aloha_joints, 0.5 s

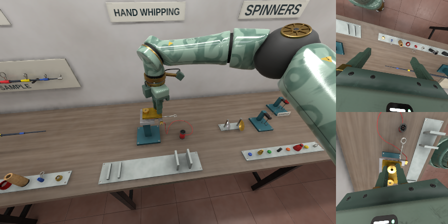R joints 114 9 -107 76 -101 95 105, 544 -22 178, 0 0 -100, -94 -34 0, 22. L joints 150 86 -117 116 156 -139 85, 373 431 283, 0 0 -100, 0 100 0, 110. Torso joints 267. Base. Head -8 45. Camera 175 -11 525, 70 -10 -71, -14 -99 0
[2.620, 1.493, -2.045, 2.032, 2.730, -2.420, 1.486, 1.00, 1.997, 0.158, -1.875, 1.325, -1.765, 1.655, 1.832, 0.20, 0.267, 0.000, 0.000, 0.000, -0.141, 0.786]

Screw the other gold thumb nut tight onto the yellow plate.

[2.620, 1.493, -2.045, 2.032, 2.731, -2.421, 1.487, 1.00, 1.958, 0.170, -1.821, 1.330, -1.836, 1.695, 2.913, 0.31, 0.267, 0.000, 0.000, 0.000, -0.141, 0.786]
